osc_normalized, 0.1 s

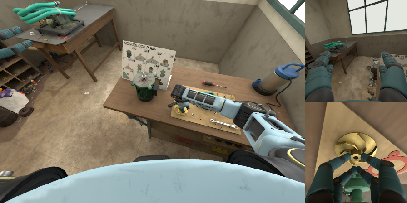R 463 -255 38, 9 -39 -92, 98 22 0, 19, tips 19 -18 130, 19 17 129, -19 5 131, -19 -5 131. L 477 426 527, 100 4 -7, 3 -99 -14, 112, tips 19 66 131, 19 -66 131, -19 -66 131, -19 66 131. Base. Camera 122 -4 674, 53 -4 -84, -8 -100 0

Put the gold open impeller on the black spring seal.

[0.000, -0.001, 0.038, 0.000, 0.000, 0.000, 0.92, 0.000, 0.000, 0.000, 0.000, 0.000, 0.000, 0.000, 0.000, 0.000, 0.000, 0.000, 0.000, 0.002, 0.000, -0.001, 0.000, 0.000, 0.000, -1.00, 0.000, 0.000, 0.000, 0.000, 0.000, 0.000, 0.000, 0.000, 0.000, 0.000, 0.000, 0.000, 0.000, 0.000, 0.000]
